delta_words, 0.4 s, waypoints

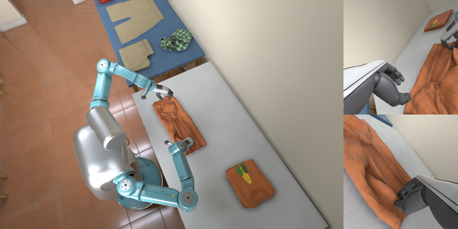R -57 1299 426, -5 100 -5, 72 7 69, 0, tips 16 41 123, 21 56 125, 4 56 125. L -180 1125 708, 5 100 0, -100 5 -6, 34, tips 15 -22 124, 21 -71 126, 4 -72 126. Base. Camera 2118, -11 88 46, 99 12 0

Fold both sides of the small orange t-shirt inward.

R right 4 up 15 near 3t504532482i498477489m501488494 L down 1 tipaway 0 open 1t500500500i500502500m500502500 B500500500
